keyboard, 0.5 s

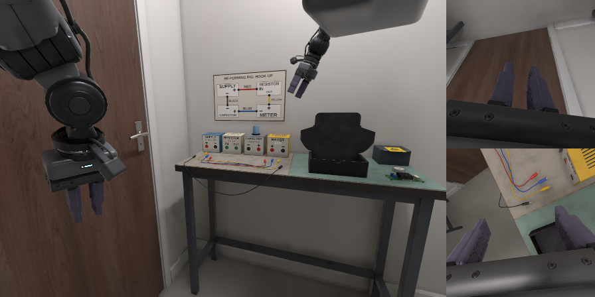R 328 -23 996, -41 91 7, 59 21 78, 94. L -256 191 356, -22 95 21, -69 0 -73, 22. Base. Camera 324, -1 22 97, 100 3 0

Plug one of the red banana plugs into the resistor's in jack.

B 25 -12 -5.1
